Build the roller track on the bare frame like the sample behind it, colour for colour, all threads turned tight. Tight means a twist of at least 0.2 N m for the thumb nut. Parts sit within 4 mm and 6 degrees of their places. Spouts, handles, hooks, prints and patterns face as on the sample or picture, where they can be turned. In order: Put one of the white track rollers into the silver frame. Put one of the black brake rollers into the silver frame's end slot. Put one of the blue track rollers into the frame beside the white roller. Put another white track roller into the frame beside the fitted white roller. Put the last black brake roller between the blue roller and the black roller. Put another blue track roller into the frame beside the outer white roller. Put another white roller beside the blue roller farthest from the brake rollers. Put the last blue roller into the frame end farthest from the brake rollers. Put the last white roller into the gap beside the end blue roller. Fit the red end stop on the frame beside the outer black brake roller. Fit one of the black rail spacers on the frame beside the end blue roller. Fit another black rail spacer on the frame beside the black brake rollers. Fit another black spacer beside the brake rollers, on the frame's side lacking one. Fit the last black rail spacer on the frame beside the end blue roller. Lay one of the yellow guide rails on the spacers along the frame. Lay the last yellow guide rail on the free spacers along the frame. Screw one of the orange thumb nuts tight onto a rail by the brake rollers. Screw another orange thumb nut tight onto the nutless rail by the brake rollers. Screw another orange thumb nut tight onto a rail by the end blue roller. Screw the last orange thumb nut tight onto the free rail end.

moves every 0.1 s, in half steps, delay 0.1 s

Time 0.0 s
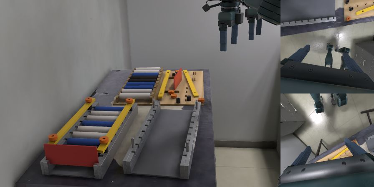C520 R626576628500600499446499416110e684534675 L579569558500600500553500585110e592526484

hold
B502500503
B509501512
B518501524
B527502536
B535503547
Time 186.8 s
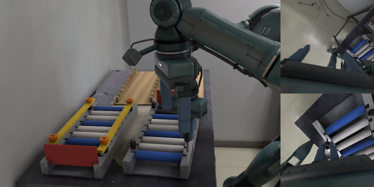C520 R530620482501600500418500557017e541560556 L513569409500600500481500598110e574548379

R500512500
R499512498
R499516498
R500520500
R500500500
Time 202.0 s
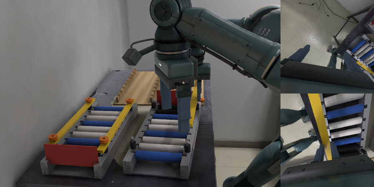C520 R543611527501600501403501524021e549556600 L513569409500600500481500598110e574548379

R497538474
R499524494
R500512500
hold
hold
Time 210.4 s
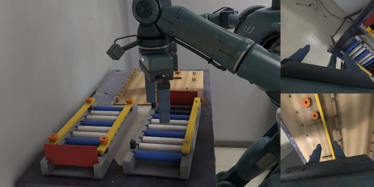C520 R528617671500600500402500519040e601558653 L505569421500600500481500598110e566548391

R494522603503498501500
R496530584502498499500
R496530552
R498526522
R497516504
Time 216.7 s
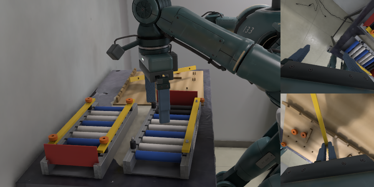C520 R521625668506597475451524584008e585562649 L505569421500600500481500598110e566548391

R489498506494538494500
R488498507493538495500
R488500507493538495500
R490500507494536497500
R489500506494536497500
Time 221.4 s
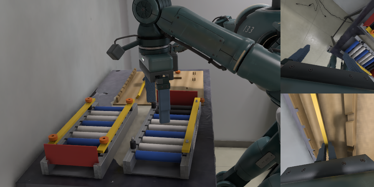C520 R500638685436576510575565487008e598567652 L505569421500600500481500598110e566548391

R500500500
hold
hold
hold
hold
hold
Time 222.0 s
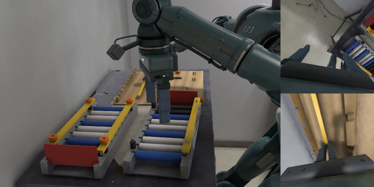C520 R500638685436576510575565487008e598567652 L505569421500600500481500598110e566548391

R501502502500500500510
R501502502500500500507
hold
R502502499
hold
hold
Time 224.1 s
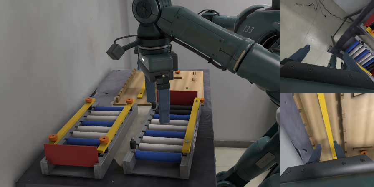C520 R499620668489599501598511483040e574559645 L505569421500600500481500598110e566548391

R499536485499500485500
R499528494499500494500
R500516500
hold
hold
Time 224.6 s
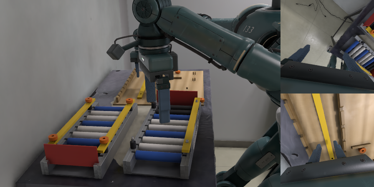C520 R498627665500600500599500484040e569562641 L505569421500600500481500598110e566548391

hold
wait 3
R499492498
R498484492
R496486475
R495496462498500501500
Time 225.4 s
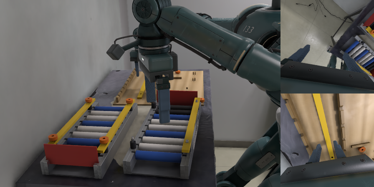C520 R498624663500600500599500484040e569561642 L505569421500600500481500598110e566548391

R497508470
R501516488
R499514498
hold
hold
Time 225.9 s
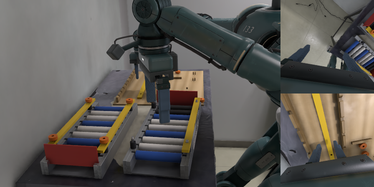C520 R497627659499600499599500483040e570562642 L505569421500600500481500598110e566548391

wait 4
R502504508
R503508519
R507514537
R510520552
R511528562
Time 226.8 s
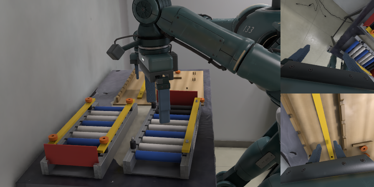C520 R498629665499600499599500483040e569563641 L505569421500600500481500598110e566548391

R511532567502498499500
R510532556
R505528534
R500526521e444524444
R502522512e441524434
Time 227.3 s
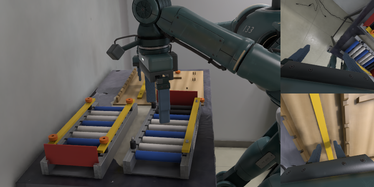C520 R501637678500600499599500484040e558569631 L505569421500600500481500598110e566548391

R505514504e462516455
Re489504483
hold
R500500500
hold
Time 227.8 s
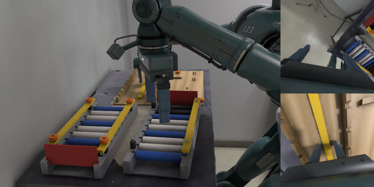C520 R501639679500600499599500484040e553571626 L505569421500600500481500598110e566548391

hold
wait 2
R496490502e525490530
R500478500e549478560
R505460497
R499444489
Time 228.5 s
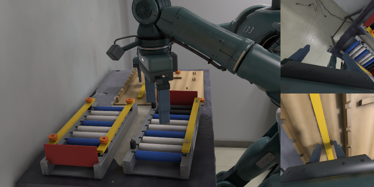C520 R501636679500600500599500484040e561567635 L505569421500600500481500598110e566548391

R491450462
R487466434
R488484423
R486494428
R489500447
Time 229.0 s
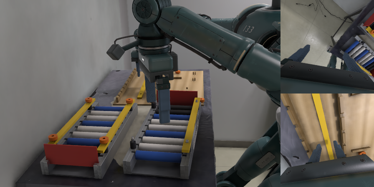C520 R498627664500600500599500484040e569561642 L505569421500600500481500598110e566548391

R494500467
R497500486
R499500494
hold
hold
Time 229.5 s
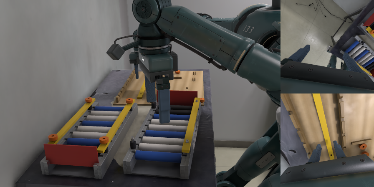C520 R498627659500600500599500484040e570561642 L505569421500600500481500598110e566548391

hold
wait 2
R500504509
R503508519
R506514536
R509520550
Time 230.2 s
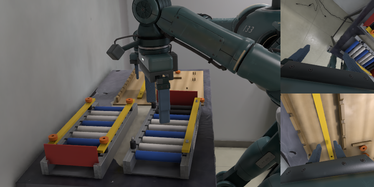C520 R498628663500600500599500484040e569562641 L505569421500600500481500598110e566548391

R511528562
R509532568
R507532555500502500500
R504530532
R502528520e449526448
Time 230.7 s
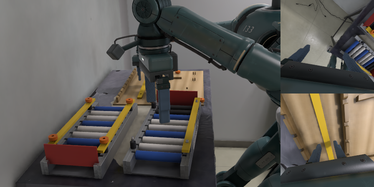C520 R500637677500600499599500483040e560568634 L505569421500600500481500598110e566548391

R504522512e444524439
R505512504e464514458
hold
R501500502
hold
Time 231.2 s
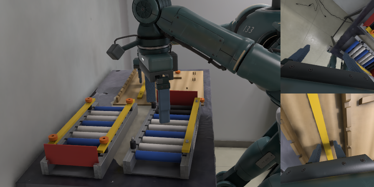C520 R501639678500600499599500483040e553571626 L505569421500600500481500598110e566548391

hold
hold
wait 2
R499490503e525490530
R500480500e549480557
R504460498
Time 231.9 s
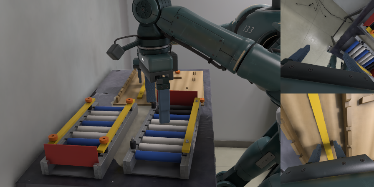C520 R501638679500600499599500483040e558569631 L505569421500600500481500598110e566548391

R499444489
R493448463
R489466433
R488484423
R488494427
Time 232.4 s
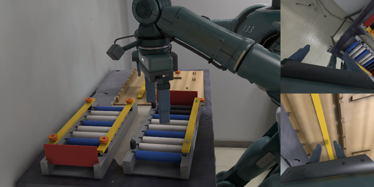C520 R500627669500600500599500483040e569562641 L505569421500600500481500598110e566548391

R489500447
R494500469
R497500486
R499500494
hold
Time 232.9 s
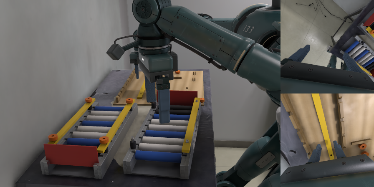C520 R498627660500600500599500483040e570562642 L505569421500600500481500598110e566548391

hold
hold
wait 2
R501504506
R503508519
R506514536
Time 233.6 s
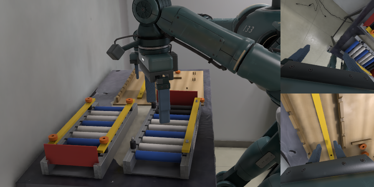C520 R498628662500600499599500483040e570562642 L505569421500600500481500598110e566548391

R508520553
R509528563500498500500
R509532568
R507532555
R503530535
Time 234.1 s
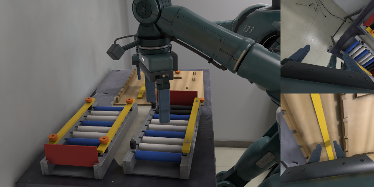C520 R500635676500600499599500484040e562567636 L505569421500600500481500598110e566548391

R500526521
R504522512e451520443
R506512506e471512463
Re491506484
hold
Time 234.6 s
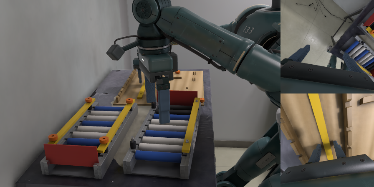C520 R501639678500600499599500484040e553571626 L505569421500600500481500598110e566548391

hold
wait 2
R500500500
hold
hold
R498492501e524490528
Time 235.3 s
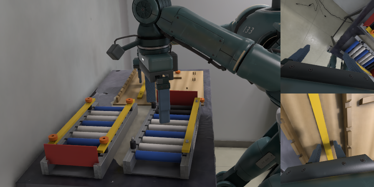C520 R501639678500600499599500484040e553571626 L505569421500600500481500598110e566548391

R500480500e550480555
R503460496
R499444489
R492450461
R489468433
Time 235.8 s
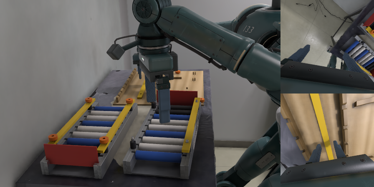C520 R500629675500600500599500484040e565564638 L505569421500600500481500598110e566548391

R488484423
R487494430
R490500448498500501500
R494502467
R499500485
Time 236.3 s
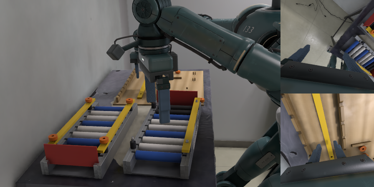C520 R498627661500600500599500484040e570562642 L505569421500600500481500598110e566548391

R498500492
hold
hold
hold
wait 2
R502502508
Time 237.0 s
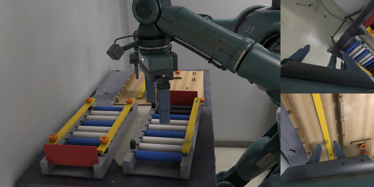C520 R498627659499600499599500484040e570562642 L505569421500600500481500598110e566548391

R503506519
R507514537
R508520553
R510526565
R509532568
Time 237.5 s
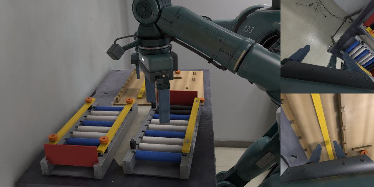C520 R499631670500600499599500484040e567565640 L505569421500600500481500598110e566548391

R508534557502500499500
R505534534
R504530520e443524442
R504520512e454518448
hold
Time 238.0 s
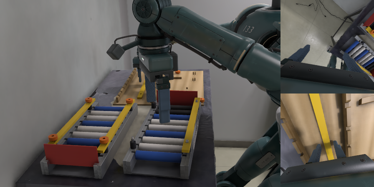C520 R501639678500600499599500484040e555571628 L505569421500600500481500598110e566548391

hold
hold
hold
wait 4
R498492501e518490520
R500480500e539484543
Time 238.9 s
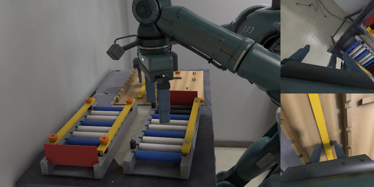C520 R501639679500600499599500484040e555570629 L505569421500600500481500598110e566548391

R504462498
R499444489
R492450461
R489468433
R488486423
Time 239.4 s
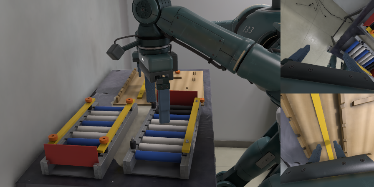C520 R500628674500600500599500484040e567563640 L505569421500600500481500598110e566548391

R489496429
R489500447
R494500467
R499500485
R499500494
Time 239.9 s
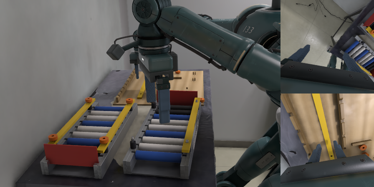C520 R498627660500600500599500484040e570562642 L505569421500600500481500598110e566548391

hold
hold
hold
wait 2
R502504508
R503508519
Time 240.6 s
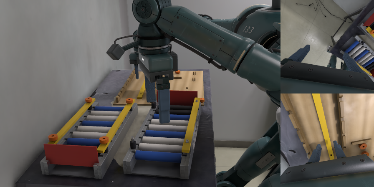C520 R498627660500600499599500484040e570563642 L505569421500600500481500598110e566548391

R506514536
R507518551
R509526563
R509532568
R508532557
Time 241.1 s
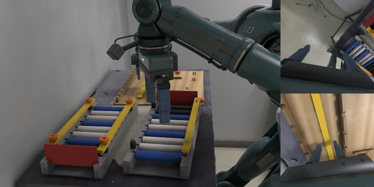C520 R500633673500600499599500484040e565566638 L505569421500600500481500598110e566548391

R505528534
R502526520e454520450
R504524512e447518440
R503514505e465510456
R504506500500500500500e486506483
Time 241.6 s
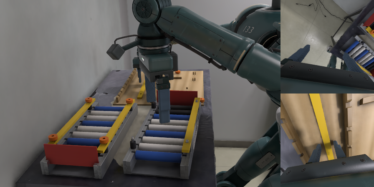C520 R501640678500600499599500484040e553571626 L505569421500600500481500598110e566548391

Re496502497
hold
hold
hold
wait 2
R497492504e525490530
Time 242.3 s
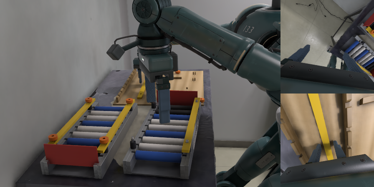C520 R501639678499600499599500484040e553571626 L505569421500600500481500598110e566548391

R500480500e551482561
R505460497e557474563
R497442490
R492450461
R489466433
